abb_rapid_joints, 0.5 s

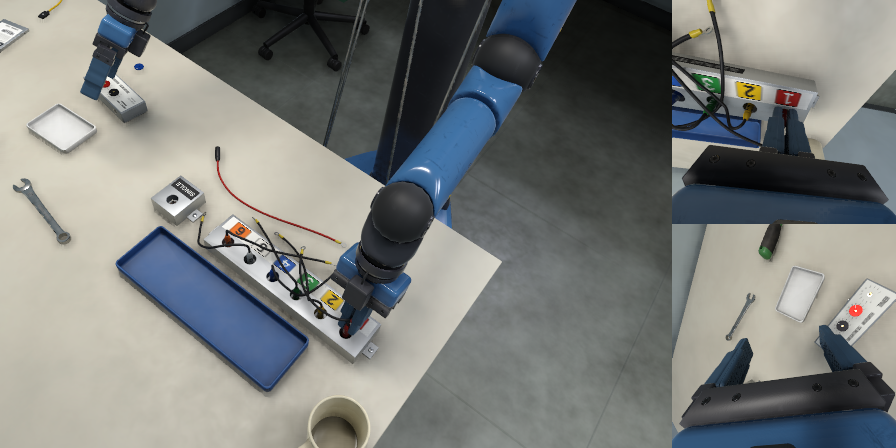R joints 22 -4 109 0 -69 -143, 503 -384 130, 54 -21 -82, -75 -56 -35, 94. L joints 1 14 78 1 -75 -5, 591 219 54, 29 -2 -96, 6 100 0, 8. Torso joints 751. Camera 905 326 779, -51 -26 -82, -56 83 9
T_ROB_R: MoveAbsJ [21.8,-4.4,108.6,0.1,-69.0,-143.2], vmax, fine, tool0;
T_ROB_R: g_MoveTo 94.0;
T_ROB_L: MoveAbsJ [0.9,14.4,77.8,1.2,-75.1,-4.5], vmax, fine, tool0;
T_ROB_L: g_MoveTo 8.0;
Set_torso [750.6];

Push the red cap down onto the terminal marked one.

T_ROB_R: MoveAbsJ [21.6,-4.1,108.4,-0.1,-69.1,-143.0], vmax, fine, tool0;
T_ROB_L: MoveAbsJ [0.7,18.4,70.4,0.8,-77.2,-4.3], vmax, fine, tool0;
T_ROB_L: g_MoveTo 0.0;
